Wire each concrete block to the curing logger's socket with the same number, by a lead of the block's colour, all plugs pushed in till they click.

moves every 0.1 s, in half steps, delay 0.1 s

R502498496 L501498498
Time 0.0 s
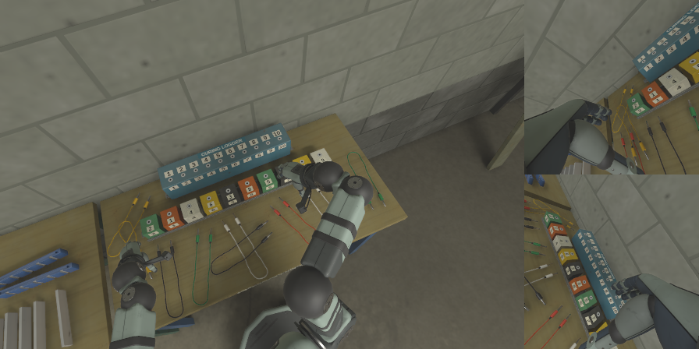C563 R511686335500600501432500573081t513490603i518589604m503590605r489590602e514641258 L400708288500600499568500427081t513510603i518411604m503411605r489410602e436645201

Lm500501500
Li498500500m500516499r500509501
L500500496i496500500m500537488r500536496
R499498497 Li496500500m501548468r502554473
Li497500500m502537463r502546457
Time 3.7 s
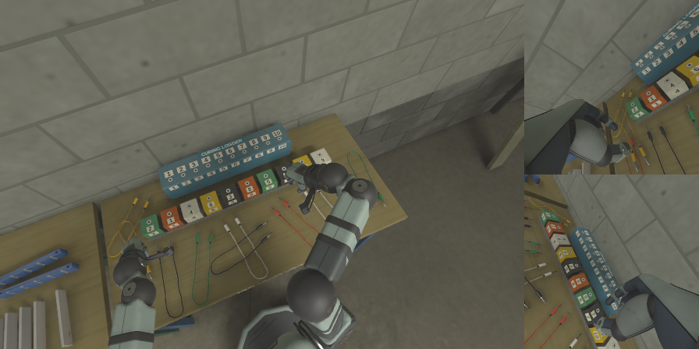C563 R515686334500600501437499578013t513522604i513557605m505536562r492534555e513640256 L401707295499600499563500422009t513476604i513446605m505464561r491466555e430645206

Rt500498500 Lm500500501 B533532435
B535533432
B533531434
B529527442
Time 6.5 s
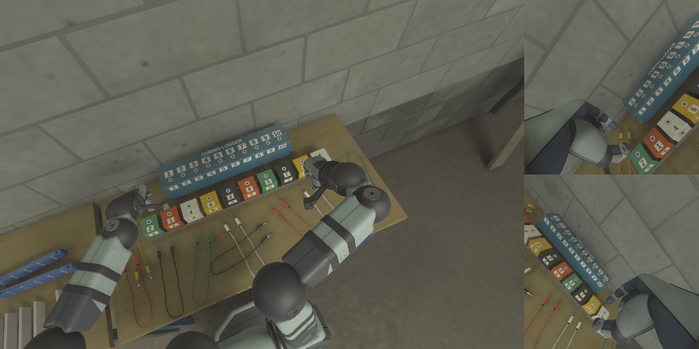C563 R524671331500600500462500593016t513520604i512559606m505536562r492534555e501626257 L403694326500600499538500408015t513480604i513441605m505464562r491467555e407630232

hold
hold
L499500497
L493506497501494498500
L485518494502484496500
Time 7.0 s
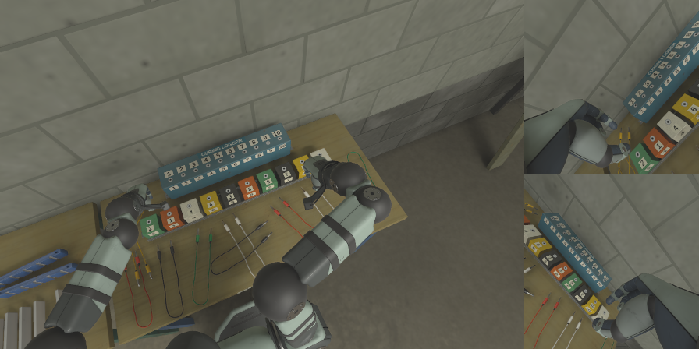C563 R524671331500600501462500593016t513520604i512559606m505536562r492534555e501626257 L403694326500600500540500408015t513480604i513441605m505464562r491467555e407631232

L476530490503474493500
L465542486505464489500
L453552483506456490500
L445560475507448488500
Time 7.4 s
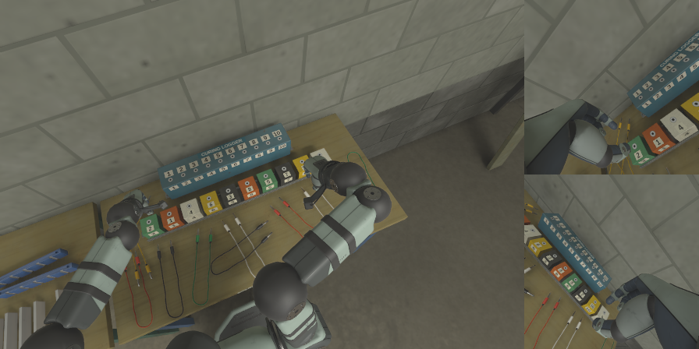C563 R524671331500600500462500593016t513520604i512559606m505536562r492534555e501626257 L396702324506600503561499421015t513480604i513441605m505464562r491467555e404632234

L441568469509442489500e484512517
L435572463513436490500e484514517
L430574454516434493500e482516518
L428572444521434496500
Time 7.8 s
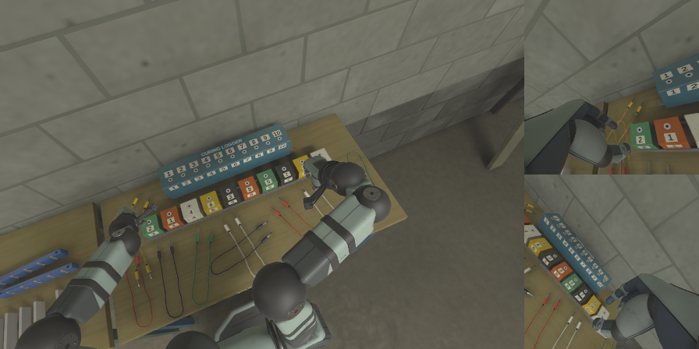C563 R524671331500600500462500593016t513520604i512559606m505536562r492534555e501626257 L383718317509598516589499455015t513480604i513441605m505464562r491467555e400635237

L428568438522434498500
L428564432526436500500
L434556430527442502500
L442550426528446505500
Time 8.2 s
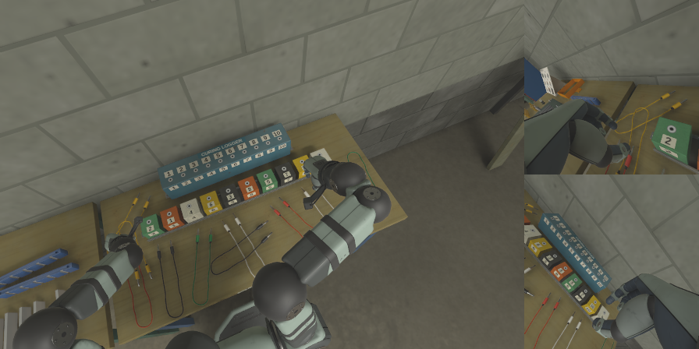C563 R524671331500600500462500592016t513520604i512559606m505536562r492534555e501626257 L368731304497593535600503499015t513480604i513441605m505464562r491467555e395639240

L447540429528452505500e475524518
L454532432528458505500e472524515
L461524437526466504500e478522512
L468518441524472505500e482518512
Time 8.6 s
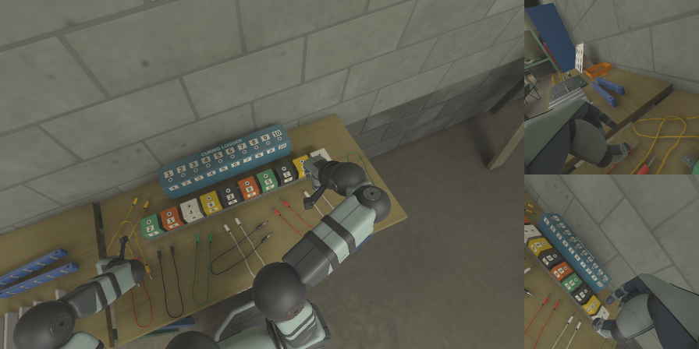C563 R524671331500600500462500593016t513520604i512559606m505536562r492534555e501626257 L357738290481584550595504530015t513480604i513441605m505464562r491467555e390643243

L476514449522478505500e485518511
L482510458520482504500e489516511
L488506467516486502500e491512507
L492504477511490500500
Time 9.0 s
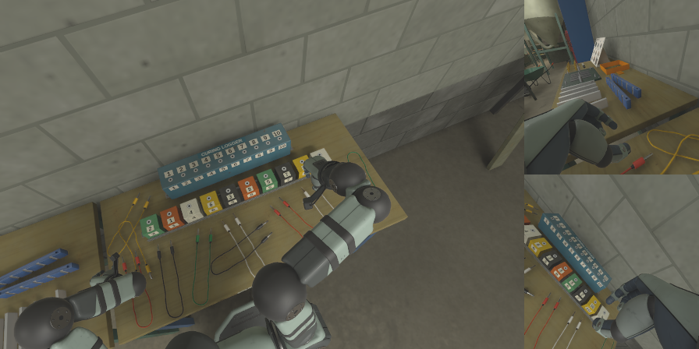C563 R524671331500600501462500593016t513520604i512559606m505536562r492534555e501626257 L353740282471576559590501543015t513480604i513441605m505464562r491467555e387646245

L495502485506494500500
L499500493
hold
hold
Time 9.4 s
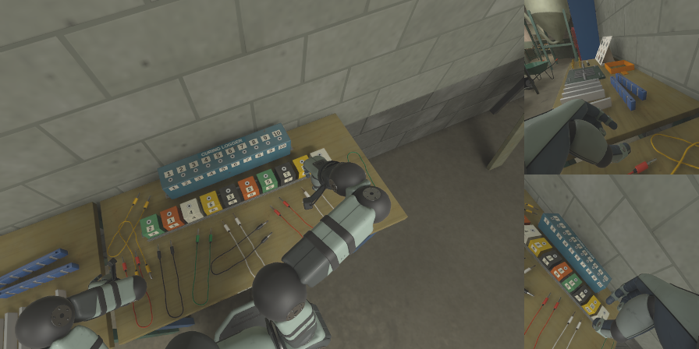C563 R524671331500600501462500593016t513520604i512559606m505536562r492534555e501626257 L352741280470574560589500545015t513480604i513441605m505464562r491467555e387646245

hold
hold
L502516494
L504538491
L504564491
